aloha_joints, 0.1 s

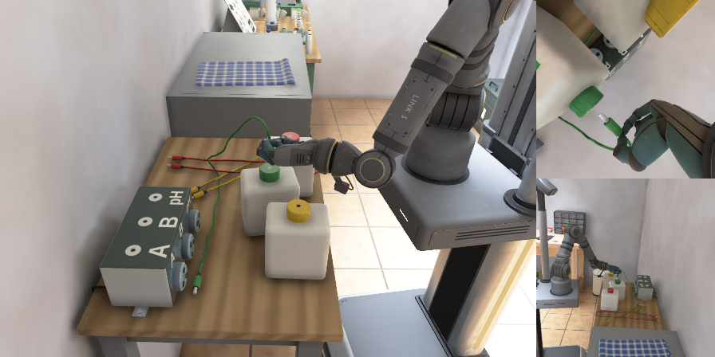R joints -62 22 -26 133 -103 74 69, 455 33 209, 33 -94 -2, 94 33 4, 0, tips 14 30 91, 17 44 92, 5 37 52. Torso joints 528. Base. Camera 564 714 591, -13 -81 -57, -99 15 1
[-1.090, 0.386, -0.462, 2.326, -1.796, 1.288, 1.208, 0.00, 0.014, 0.030, 0.091, 0.017, 0.044, 0.092, 0.005, 0.037, 0.052, 0.528, 0.000, 0.000, 0.000]

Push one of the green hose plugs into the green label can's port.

[-1.095, 0.411, -0.477, 2.393, -1.936, 1.330, 1.348, 0.01, 0.015, 0.037, 0.088, 0.017, 0.038, 0.089, 0.005, 0.037, 0.052, 0.528, 0.000, 0.000, 0.000]
